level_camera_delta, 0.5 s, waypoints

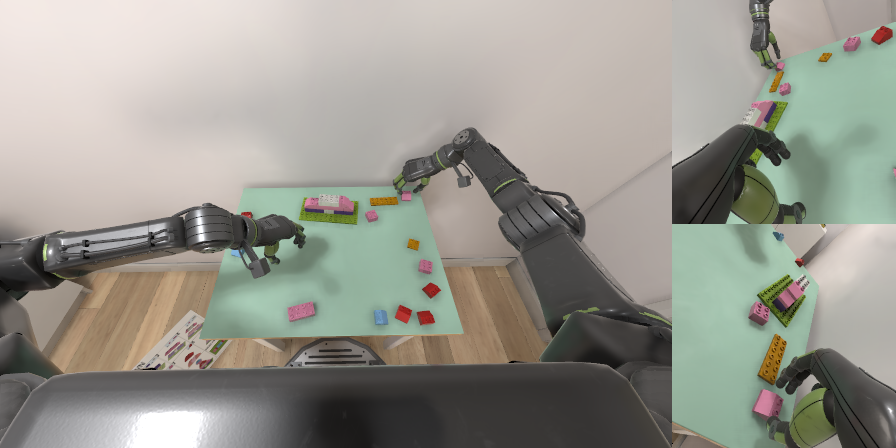R 246 558 529, 2 99 17, -100 1 4, 35, tips 15 23 124, 24 73 125, 6 74 125, -10 41 66, -21 39 59. L -122 502 267, 1 100 0, -69 0 -72, 54, tips 15 -12 124, 24 -81 125, 6 -81 125, -10 -40 66, -22 -39 60. Base. Head -1 55. Camera 1347, 0 82 57, 100 0 0

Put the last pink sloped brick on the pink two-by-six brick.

R500521500500500500503t500497501i500500501m500500501r500500501l500500501 L500500500500500500501t500500500i500500500m500500500r500500500l500500499 B500500500 E499499
